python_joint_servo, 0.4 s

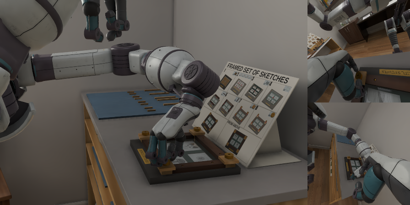R joints 140 98 -44 120 132 -103 -4, 343 -444 384, 0 0 -100, 71 71 0, 16, tips 24 32 133, 26 84 135, 8 55 93. L joints 131 -7 -93 79 131 -76 -74, 527 -345 46, 0 1 -100, 90 44 1, 16, tips 24 -32 133, 25 -84 135, 9 -54 92. Torso joints 282. Base. Camera 167 -1109 427, 38 89 -24, 92 -39 0
right.servo_j([2.437, 1.715, -0.767, 2.092, 2.306, -1.794, -0.068])
right.gripper.move(0.016)
right.move_thumb(0.024, 0.032, 0.133)
right.move_index(0.026, 0.084, 0.135)
right.move_middle(0.008, 0.055, 0.093)
left.servo_j([2.294, -0.118, -1.618, 1.372, 2.289, -1.332, -1.286])
left.gripper.move(0.016)
left.move_thumb(0.024, -0.032, 0.133)
left.move_index(0.025, -0.084, 0.135)
left.move_middle(0.009, -0.054, 0.092)
torso.move(0.282)
base.move(0.000, 0.000, 0.000)

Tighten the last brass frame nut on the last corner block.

right.servo_j([2.438, 1.712, -0.762, 2.088, 2.306, -1.799, -0.066])
right.move_middle(0.009, 0.055, 0.093)
left.servo_j([2.471, 0.036, -1.787, 1.676, 2.155, -0.739, -0.543])
torso.move(0.280)
